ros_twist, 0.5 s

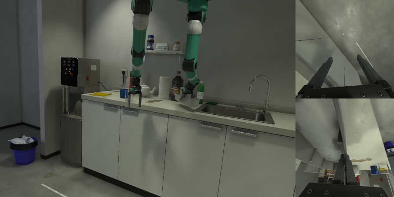R 255 -359 979, 70 -15 -70, 21 98 1, 3. L 334 38 923, 0 0 -100, 0 100 0, 80. Base. Camera -1002 732 1242, 84 -51 -17, -51 -86 6

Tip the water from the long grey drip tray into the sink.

right_twist: {linear: {x: -0.172, y: -0.167, z: -0.004}, angular: {x: -0.01, y: -0.01, z: -0.68}}
right_gripper: {position: 0.000}
left_twist: {linear: {x: 0.000, y: 0.000, z: 0.000}, angular: {x: 0.00, y: 0.00, z: 0.00}}
left_gripper: {position: 0.080}
cmd_vel: {linear: {x: 0.000, y: 0.000}, angular: {z: 0.000}}
